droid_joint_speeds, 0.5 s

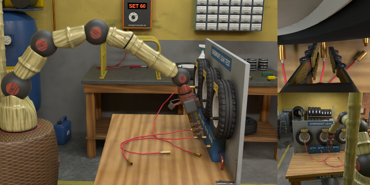R joints 16 35 32 57 -2 37 5, 810 -232 62, 31 -11 -94, -34 -94 0, 25. Torso joints 74. Camera 18 -1687 657, 32 92 -24, 95 -32 1

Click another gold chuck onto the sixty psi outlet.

[0.08, -0.22, 0.06, 0.18, -0.07, -0.04, 0.17, 0.71, 0.000]
